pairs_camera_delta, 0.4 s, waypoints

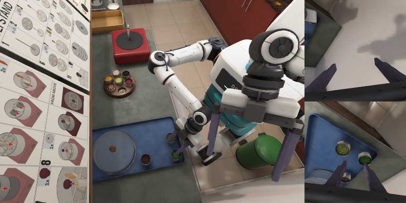R 105 225 790, -36 65 66, 57 72 -40, 57. L 212 143 381, -5 94 33, 83 22 -51, 128. Base. Camera 884, 2 -50 -86

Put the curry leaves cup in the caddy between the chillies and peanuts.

R: position x=+18 y=+31 z=-8 rotation rx=+0.0 ry=-0.8 rz=-1.1 | L: position x=+0 y=+0 z=+0 | base forward=+0 left=+0 turn_left=+0.0
